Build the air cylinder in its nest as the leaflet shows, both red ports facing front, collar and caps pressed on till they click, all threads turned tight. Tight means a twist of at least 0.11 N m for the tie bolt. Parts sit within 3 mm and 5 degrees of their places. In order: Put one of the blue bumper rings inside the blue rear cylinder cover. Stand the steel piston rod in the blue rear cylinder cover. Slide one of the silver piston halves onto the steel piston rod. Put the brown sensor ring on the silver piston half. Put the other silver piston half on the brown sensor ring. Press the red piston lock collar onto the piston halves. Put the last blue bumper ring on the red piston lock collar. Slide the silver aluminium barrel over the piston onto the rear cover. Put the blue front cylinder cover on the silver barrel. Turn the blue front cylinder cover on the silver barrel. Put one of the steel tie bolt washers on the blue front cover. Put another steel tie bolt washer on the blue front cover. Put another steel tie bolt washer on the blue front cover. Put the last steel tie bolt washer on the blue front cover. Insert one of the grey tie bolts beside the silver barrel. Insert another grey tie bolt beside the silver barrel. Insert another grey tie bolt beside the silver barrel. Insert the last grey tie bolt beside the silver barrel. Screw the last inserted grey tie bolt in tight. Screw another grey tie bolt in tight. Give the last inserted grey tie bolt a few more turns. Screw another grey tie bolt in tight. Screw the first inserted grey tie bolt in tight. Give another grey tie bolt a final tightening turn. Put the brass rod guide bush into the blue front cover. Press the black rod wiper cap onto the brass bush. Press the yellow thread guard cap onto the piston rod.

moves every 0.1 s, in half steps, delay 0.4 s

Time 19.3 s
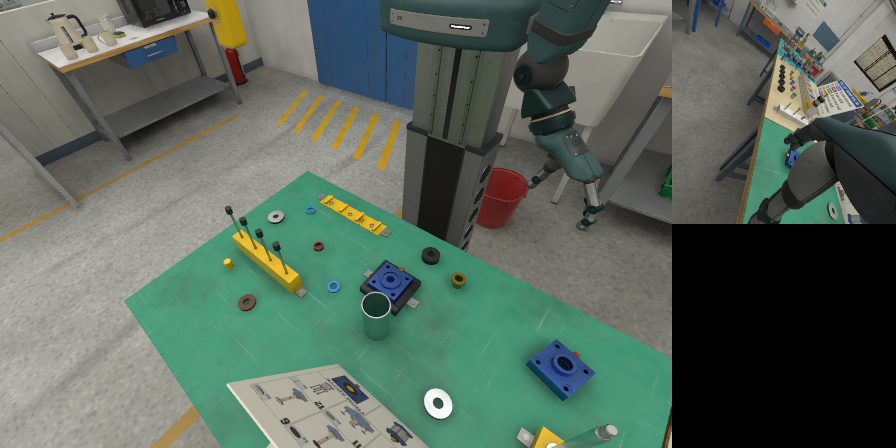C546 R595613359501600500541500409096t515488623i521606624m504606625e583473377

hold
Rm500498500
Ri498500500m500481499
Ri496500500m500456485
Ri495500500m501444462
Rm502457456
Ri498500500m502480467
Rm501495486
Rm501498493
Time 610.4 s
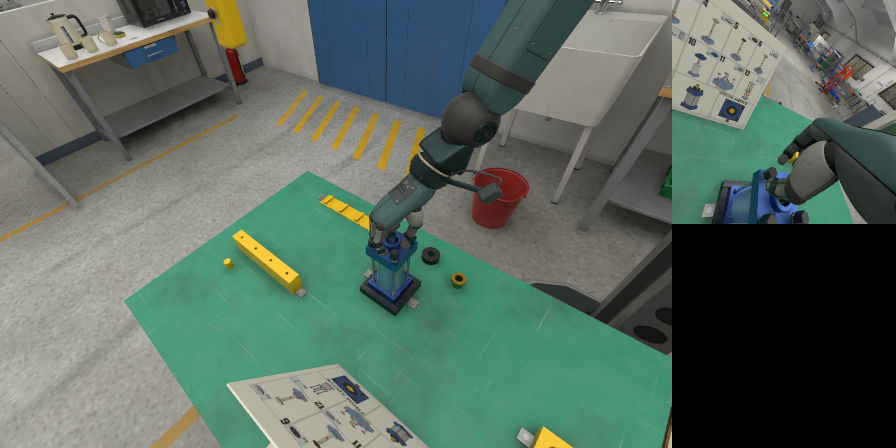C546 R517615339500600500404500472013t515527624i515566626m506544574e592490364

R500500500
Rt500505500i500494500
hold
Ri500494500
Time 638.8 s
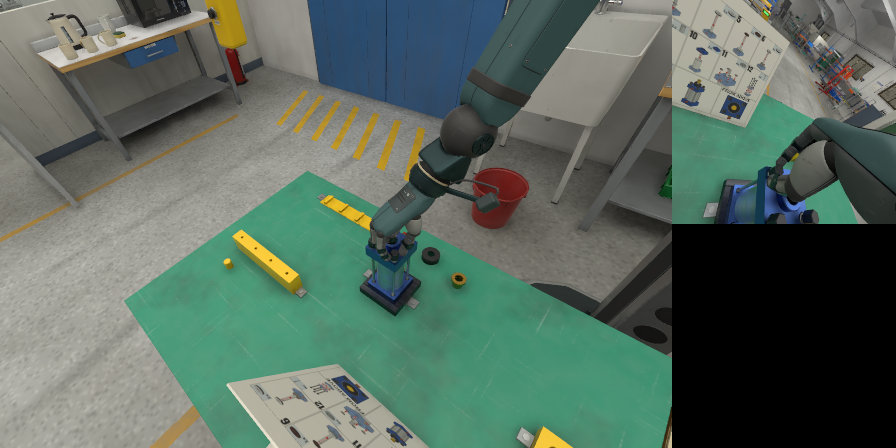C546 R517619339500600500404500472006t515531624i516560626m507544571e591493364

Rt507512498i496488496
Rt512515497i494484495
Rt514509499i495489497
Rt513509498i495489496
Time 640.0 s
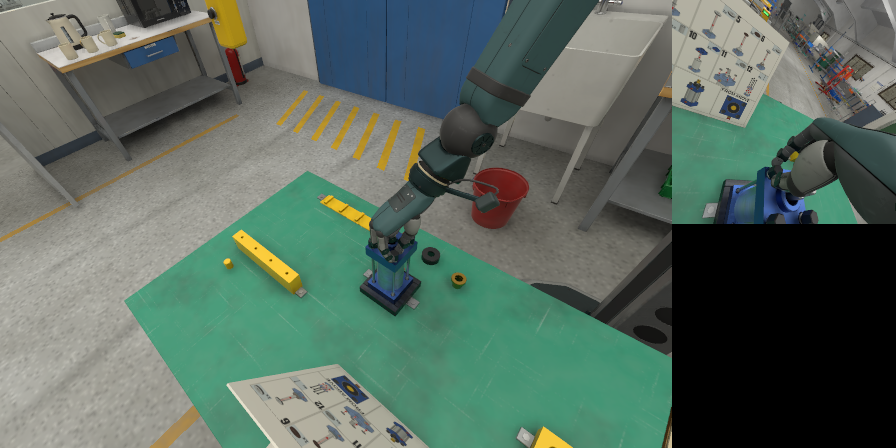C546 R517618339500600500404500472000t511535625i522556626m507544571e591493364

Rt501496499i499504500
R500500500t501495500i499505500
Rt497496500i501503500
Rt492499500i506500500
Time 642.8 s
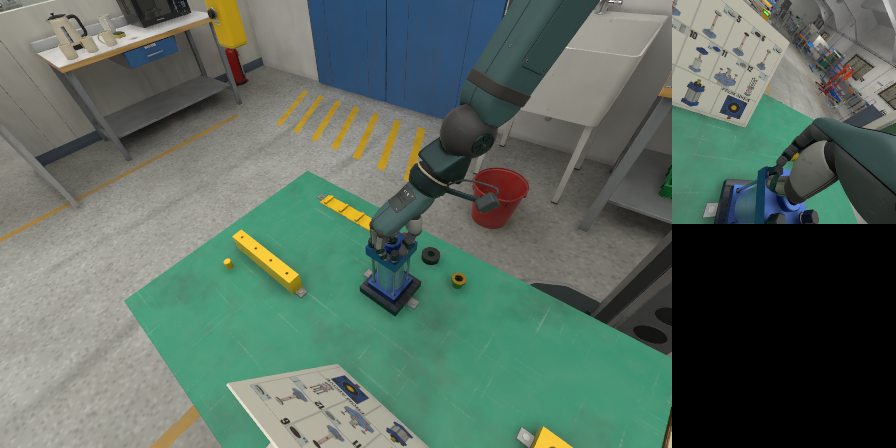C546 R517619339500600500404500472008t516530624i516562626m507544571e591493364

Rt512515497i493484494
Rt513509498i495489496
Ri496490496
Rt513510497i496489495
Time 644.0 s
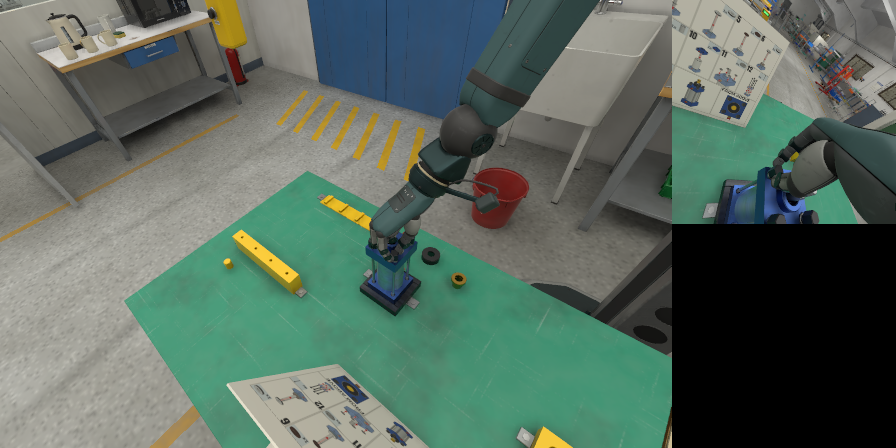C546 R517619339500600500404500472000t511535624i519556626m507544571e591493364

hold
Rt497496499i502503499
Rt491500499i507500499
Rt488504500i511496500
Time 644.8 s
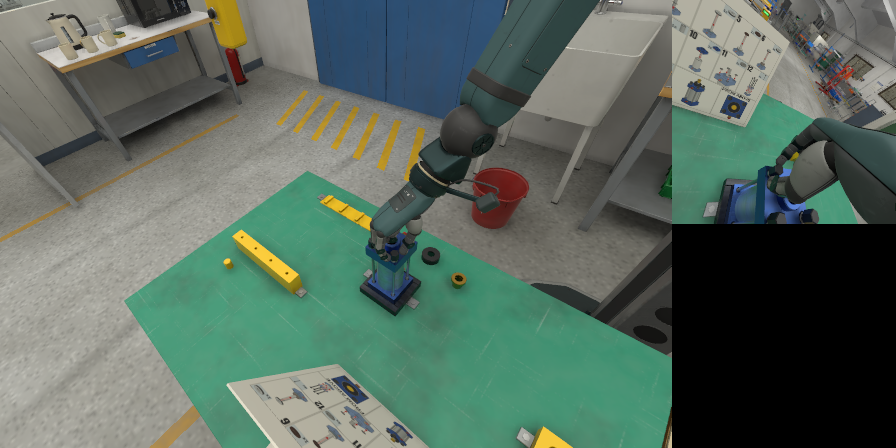C546 R517619339500600500404500472008t513530624i519562625m507544571e591493364

Rt514510498i494488496
Ri495490496
hold
Rt512511496i496488495
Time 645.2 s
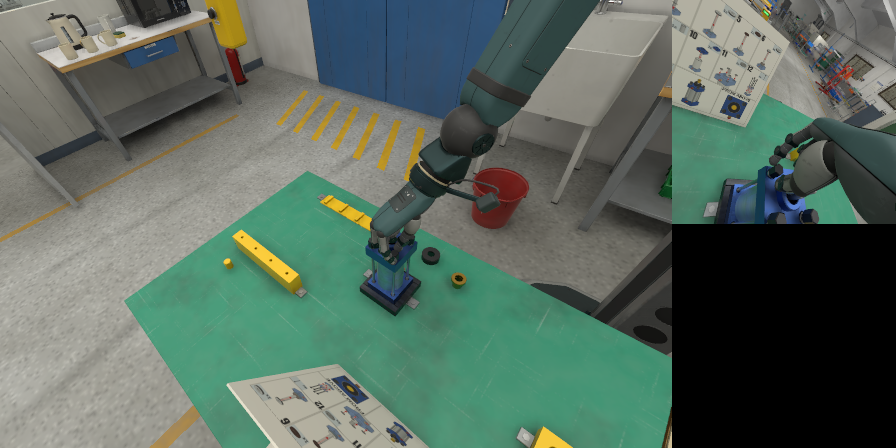C546 R517619339500600500404500472000t505537624i527554625m507544571e591493364

Rt511513495i496487494
Rt511514494
Rt510516494
Ri500484494
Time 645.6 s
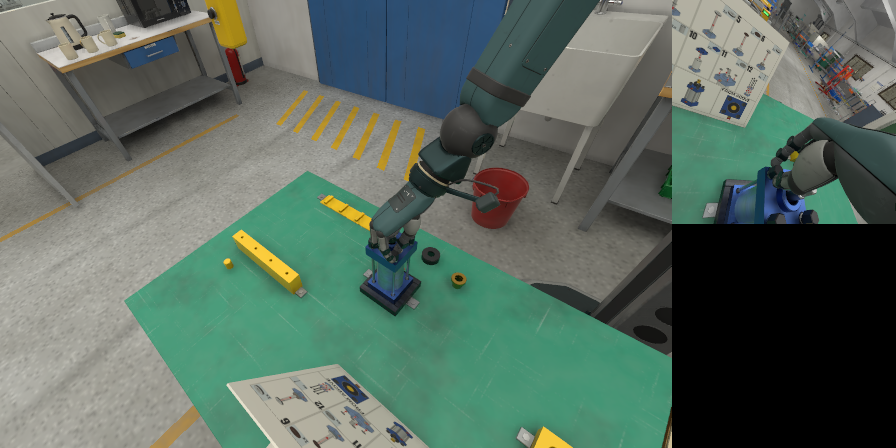C546 R517618339500600500404500472000t509536625i523555626m507544571e591493364

Rt508517494
Rt502499500i498501500
Rt501497500i498503500
Rt501495499i498505499
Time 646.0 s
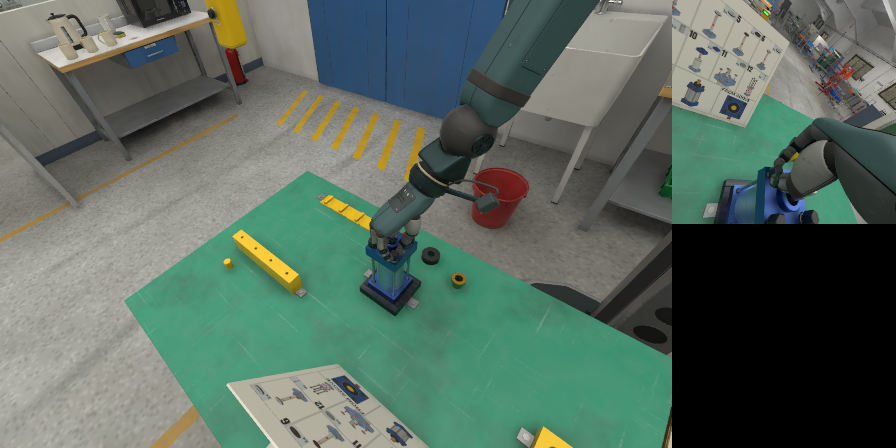C546 R517619339500600500404500472001t512534624i519557626m507544571e591493364

Rt499496499i501503499
Rt494498500i506501500
Rt489502500i510498500
Rt488506500i511495500
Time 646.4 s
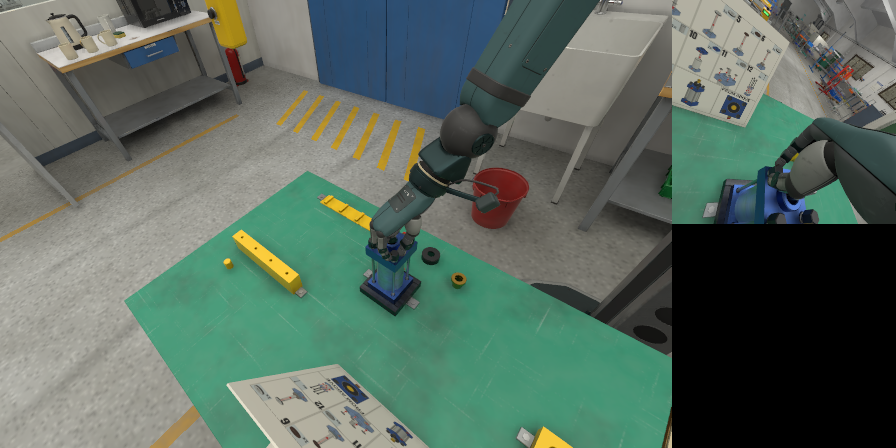C546 R517619339500600500404500472004t515533625i516560626m507544571e591493364

Rt493507500i507493500
Rt502510499i500490498
Rt510514498i494485496
Rt512515497i493484494
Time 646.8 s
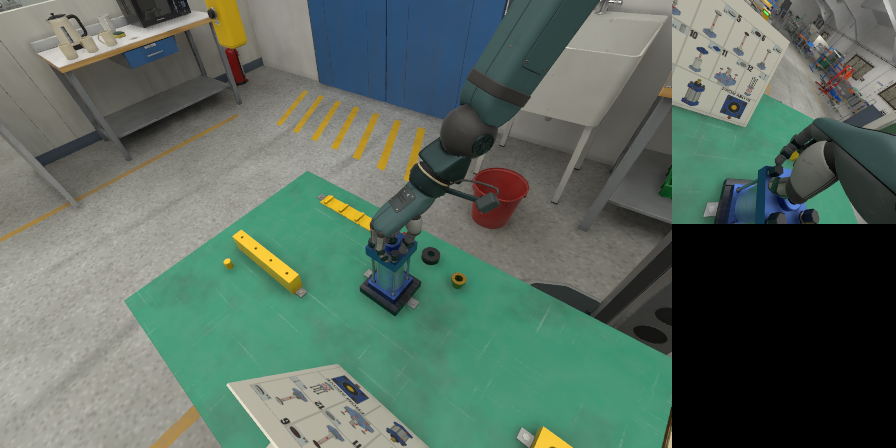C546 R517619339500600500404500472008t510530624i521562626m507544571e591493364

Rt513509498i495489496
hold
Rt513510497i495489495
Rt512512496i495488494
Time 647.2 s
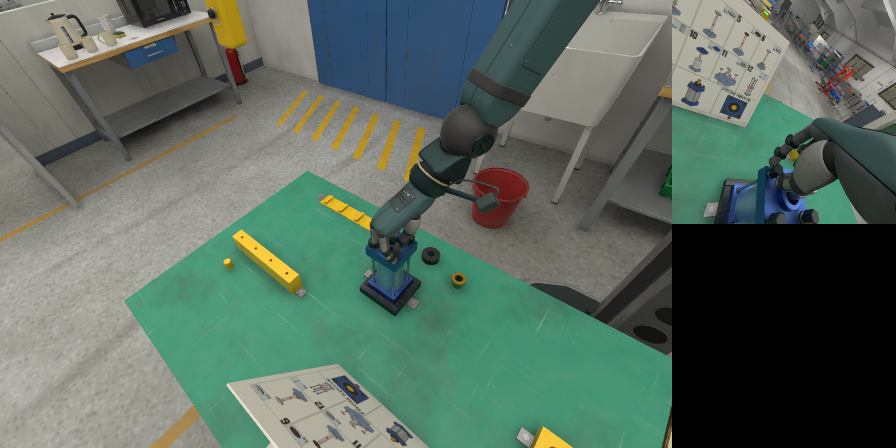C546 R517619339500600500404500472000t506538624i526553625m507544571e591493364

Rt512513495
Rt511514494i495486493
Rt511515494
Rt510516494
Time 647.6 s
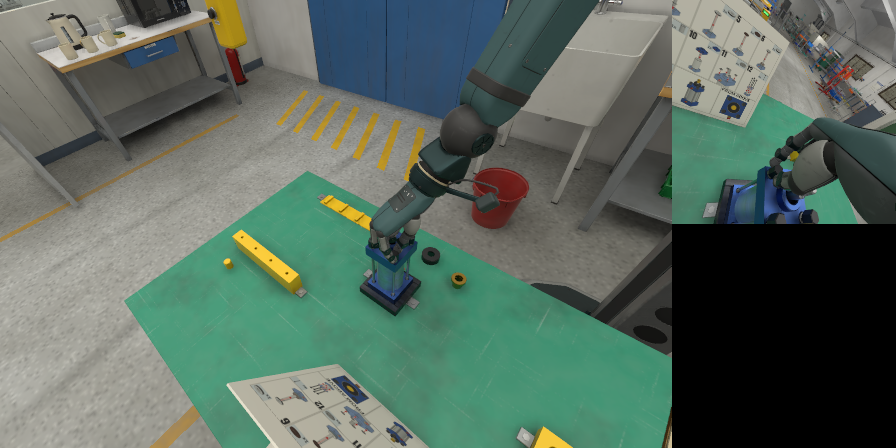C546 R517619339500600500404500472000t508537624i525554626m507544571e591493364

Ri502484494
Rt501498500i500502500
Rt500495500i499505500
Rt499495500i499505500
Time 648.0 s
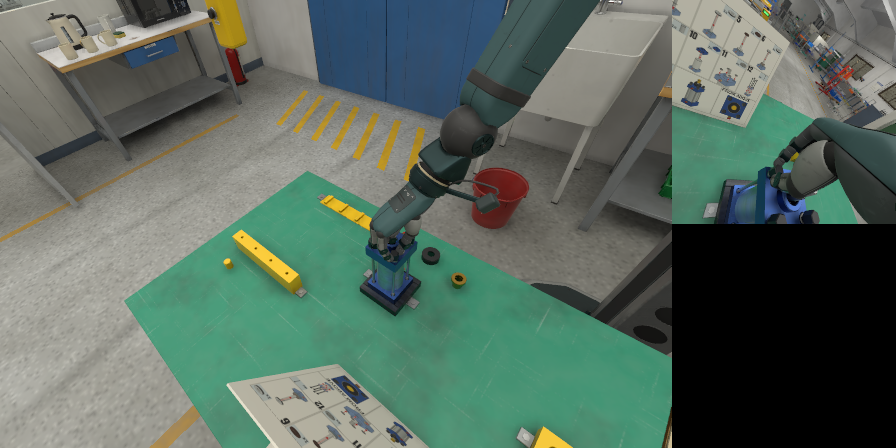C546 R517619339500600500404500472001t512535624i519557626m507544571e591493364

Rt495497500i503502500
Rt491501500i509499500
Rt488505500i512495500
Rt490507500i509494500
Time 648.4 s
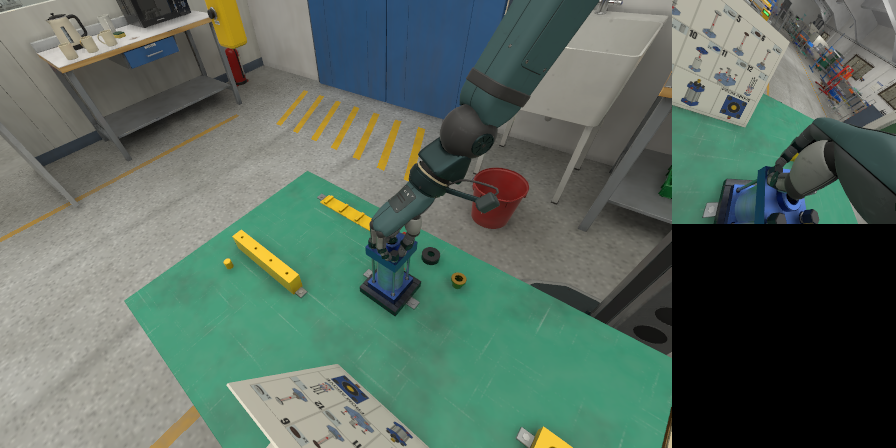C546 R517619339500600500404500472005t516532624i516560626m507544571e591493364

Rt498509499i503492499
Rt507512498i496488497
Rt512515496i493484494
Rt513509498i494489496
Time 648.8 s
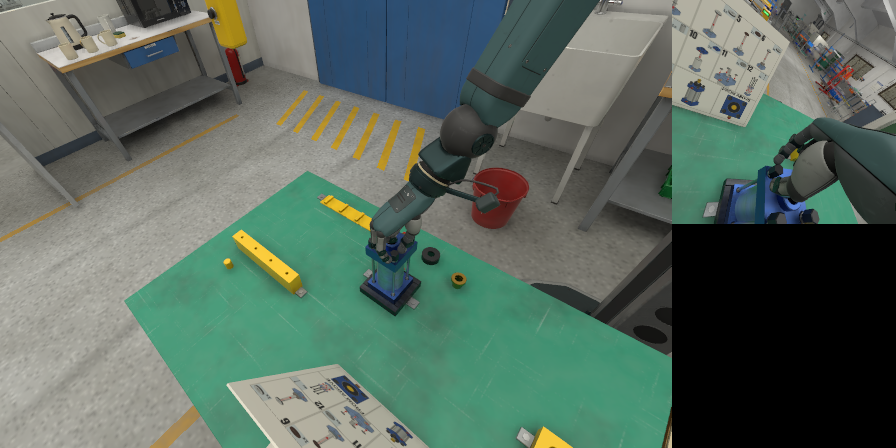C546 R517619339500600500404500472006t508531624i524561626m507544571e591493364

hold
Rt512509497
Rt512511496i496488494
Rt512513495i496487494
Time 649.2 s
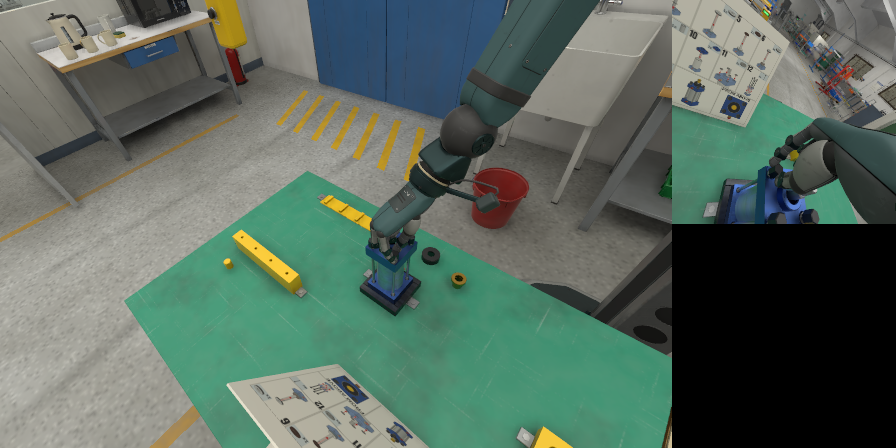C546 R517619339500600500404500472000t506539624i526553625m507544571e591493364

Ri496486493
Rt510516494
hold
Rt508517493i501484494
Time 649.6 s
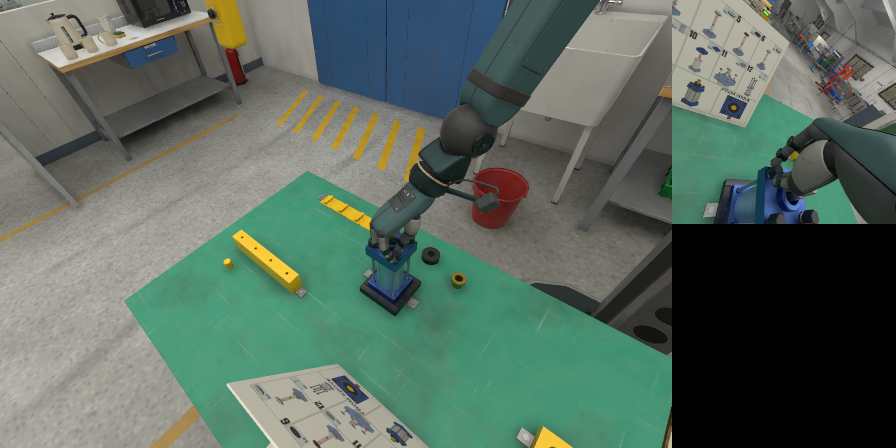C546 R517619339500600500404500472000t509536624i523555626m507544571e591493364

Rt503499500i499501500
Rt502496500i498504500
Rt501495500i498505500
Rt498496500i502503500
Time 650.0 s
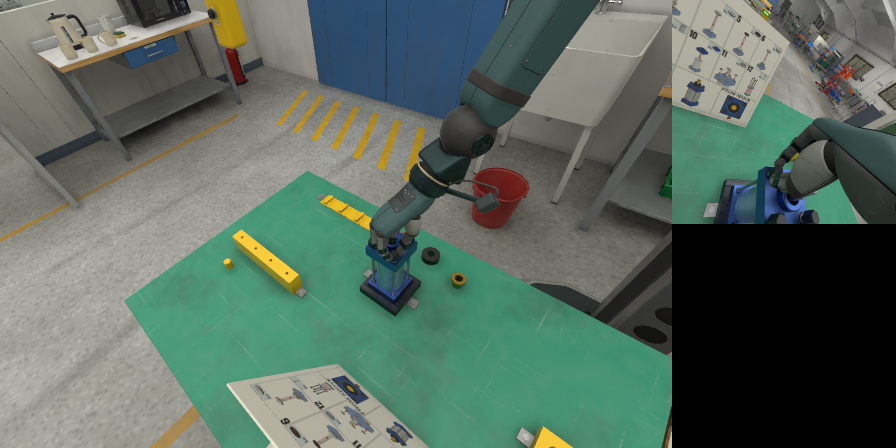C546 R517619339500600500404500472001t514534624i517558626m507544571e591493364

Rt492499500i507500500
Rt488503500i511497500
R500500500t488506500i510494500
Rt495508499i505493499
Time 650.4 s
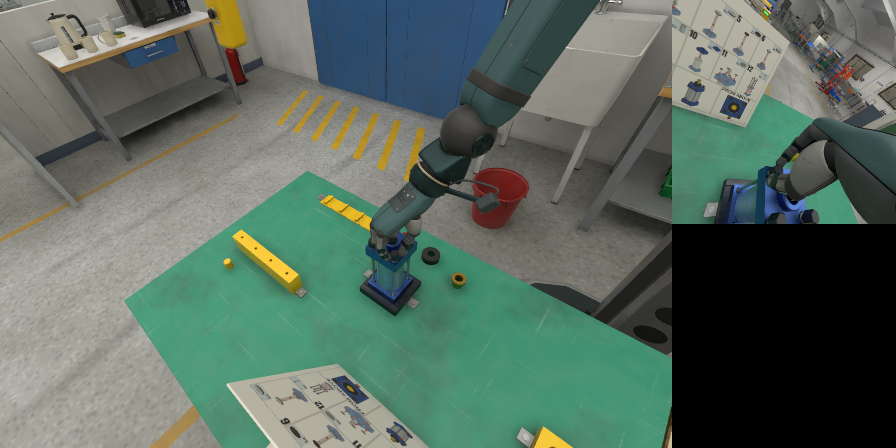C546 R517619339500600500404500472006t516531624i515561626m507544571e591493364

Rt504511499i498489498
Rt511515497i494485495
Rt512514497i494485495
Rt512509498i495489496
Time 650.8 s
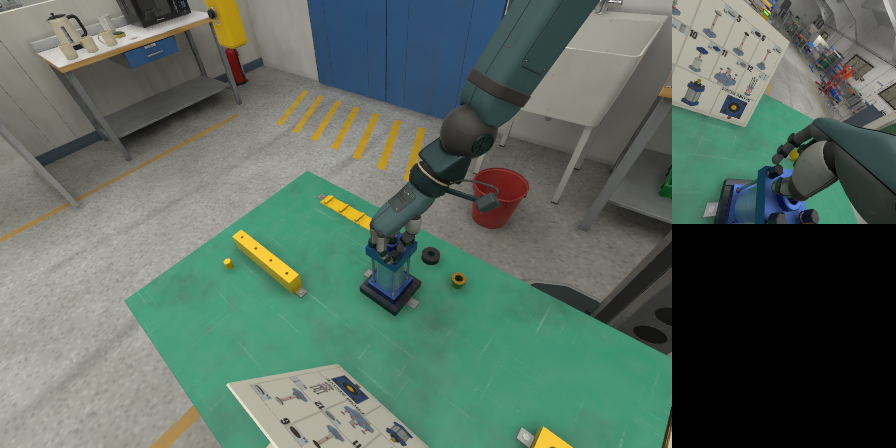C546 R517619339500600500404500472005t505532624i526560626m507544571e591493364

Rt512509497i495489495
Rt513510496
Rt512512496i496488494
Rt512514495i496487494
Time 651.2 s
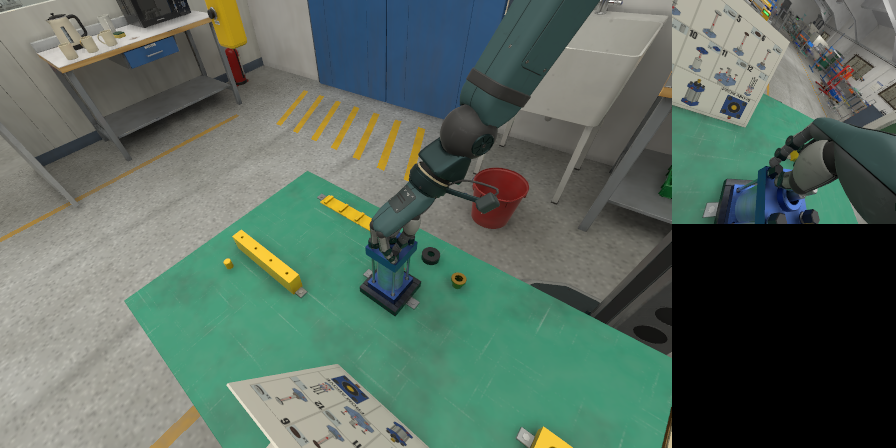C546 R517619339500600500404500472000t507539624i525553625m507544571e591493364

Rt511515494i496486493
Rt510516494
Ri500484494
hold
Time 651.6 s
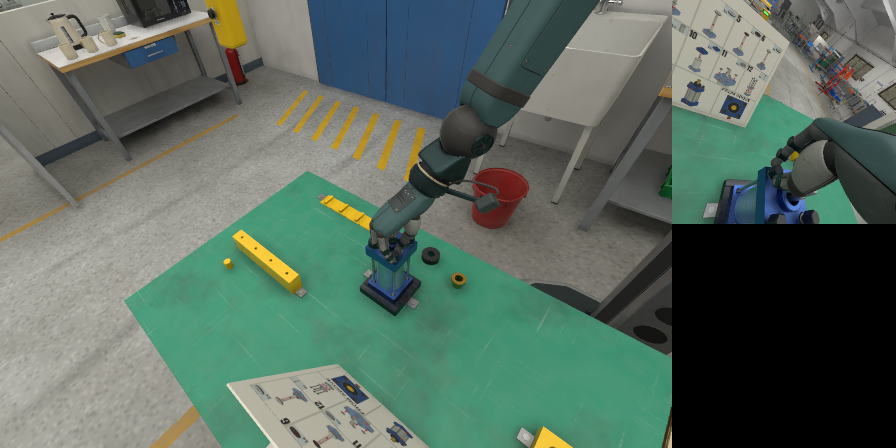C546 R517619339500600500404500472000t510536624i523555626m507544571e591493364

Rt501498499i500503500
Rt500495500i499505500
Rt498495500i500505500
Rt494497500i504502500
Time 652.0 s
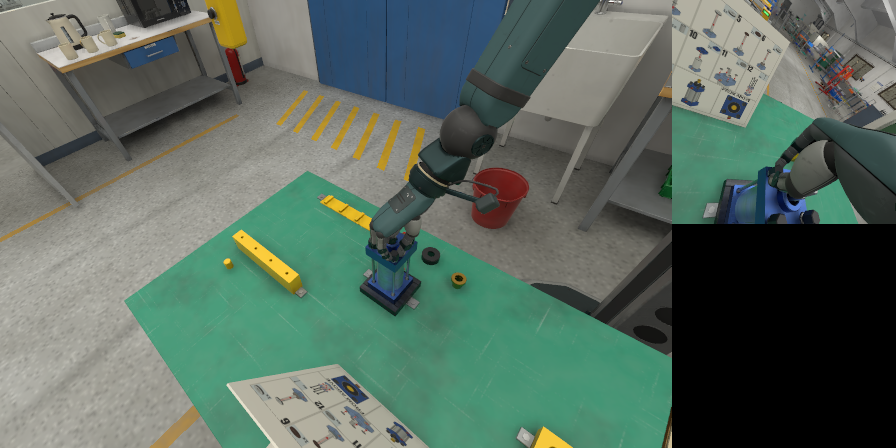C546 R517619339500600500404500472002t514534624i516557626m507544571e591493364

Rt490501500i510498500
Rt488505500i511495500
Rt492507500i508494500
Rt500510499i501491498
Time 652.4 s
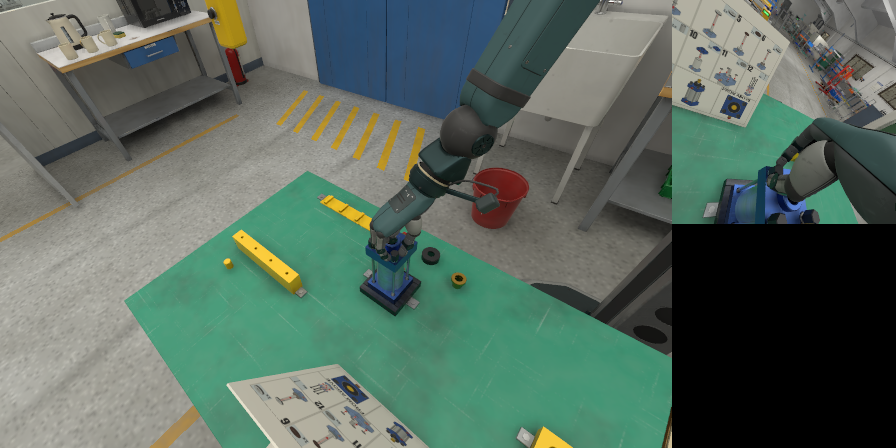C546 R517619339500600500404500472006t516531624i516561626m507544571e591493364

Rt508513498i495486496
Rt512515496i493484494
Rt513509498i495489496
hold
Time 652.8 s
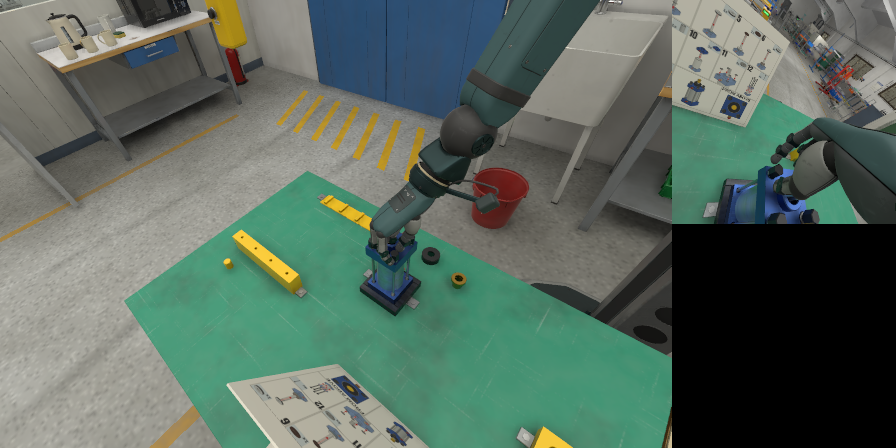C546 R517619339500600500404500472003t504533624i527558626m507544571e591493364

Rt513510497i496489495
hold
Rt512513495i495487494
Rt511514494
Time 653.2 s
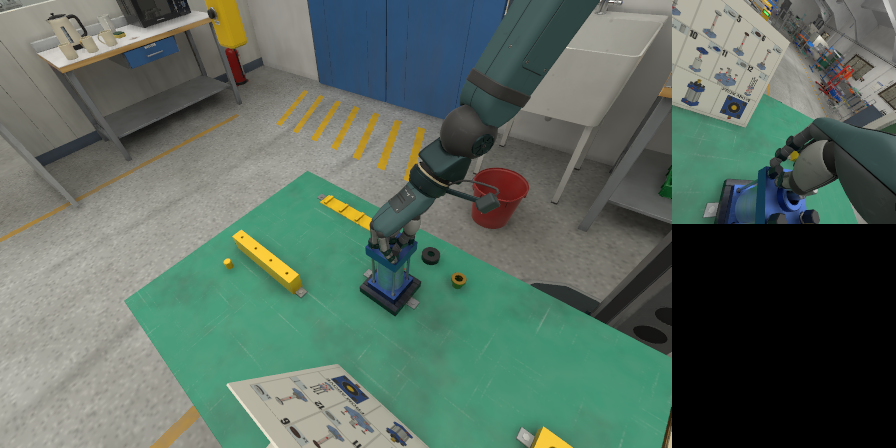C546 R517619339500600500404500472000t506539624i525553625m507544571e591493364

Rt511515494
Rt510517494
hold
Rt503499500i498502500
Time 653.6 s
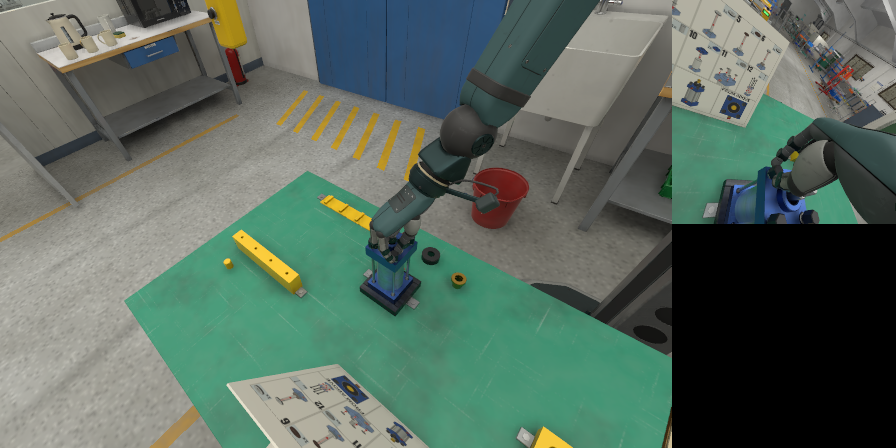C546 R517619339500600500404500472000t510536624i522556626m507544571e591493364

Rt502496500i497505500
Rt501495500
Rt497496499i502503499
Rt492500500i508500500
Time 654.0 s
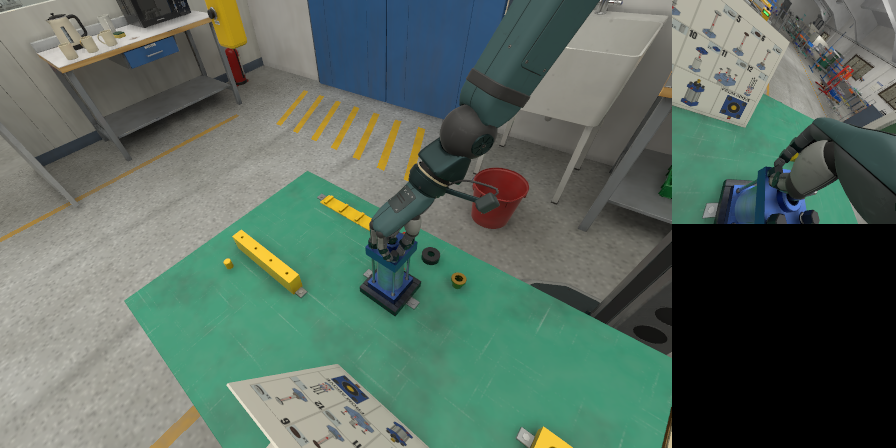C546 R517619339500600500404500472002t514534624i518557626m507544571e591493364

Rt488504500i511497500
Rt489506500i510494500
Rt496508499i504492499
Rt505512498i497488497
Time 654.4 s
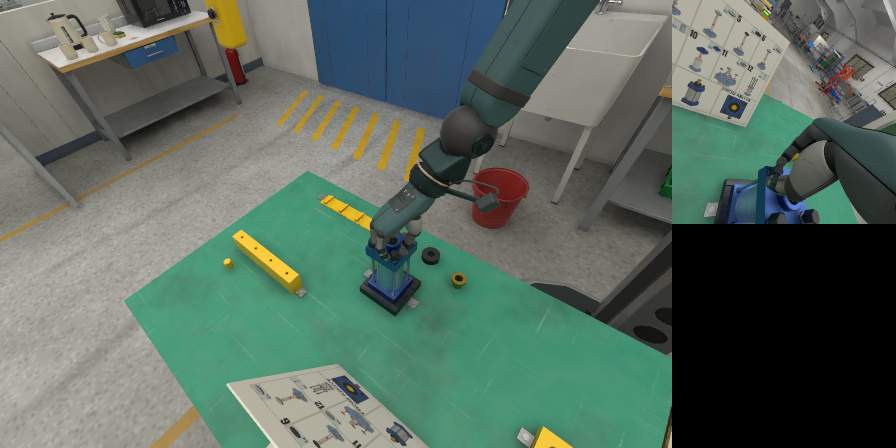C546 R517619339500600500404500472008t515530624i516562626m507544571e591493364

Rt511515497i493485495
Rt513510499i494489496
hold
Rt513510498
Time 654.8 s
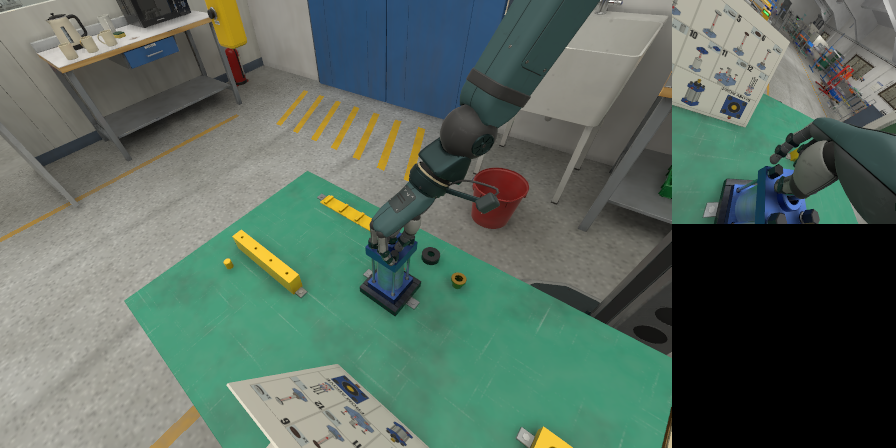C546 R517619339500600500404500472001t504534624i528557626m507544571e591493364

Rt512512496
Rt512513495i497487494
Rt511514494
Rt510515494i496485493
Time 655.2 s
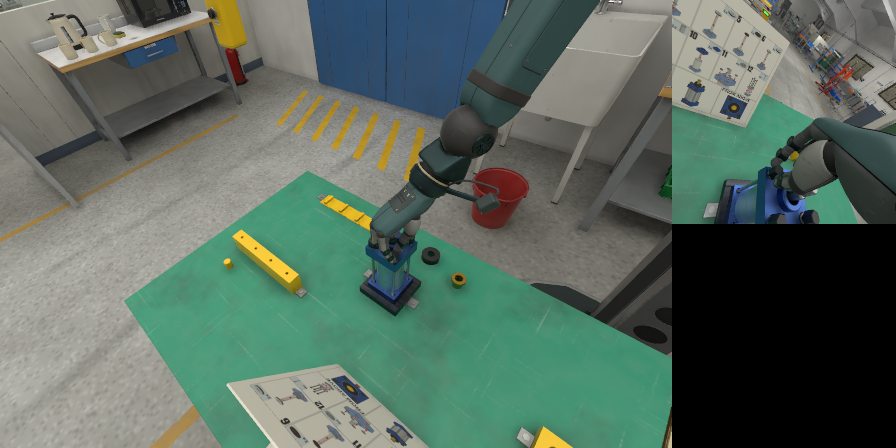C546 R517619339500600500404500472000t507537624i523554626m507544571e591493364

hold
Rt509517494
Rt503499500i500501500
Rt501497499i500503500
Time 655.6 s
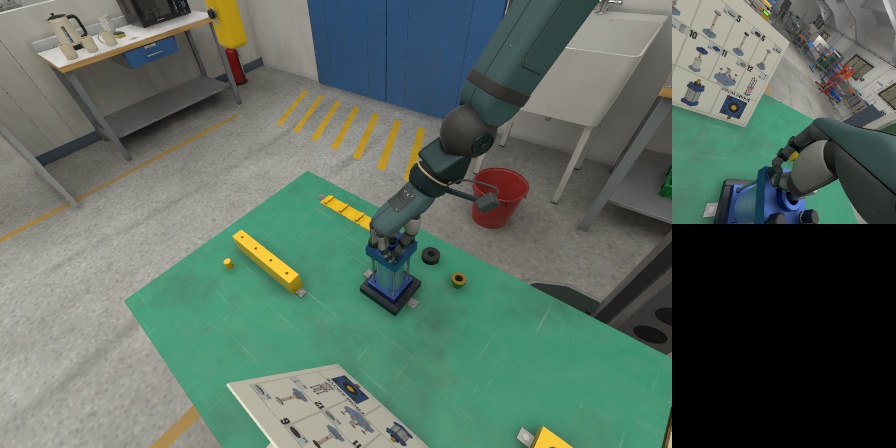C546 R517619339500600500404500472000t511536624i522556626m507544571e591493364

Rt500495499i499505500
Rt498496500i501503500
Rt494498500i506501500
Rt489503500i510498500
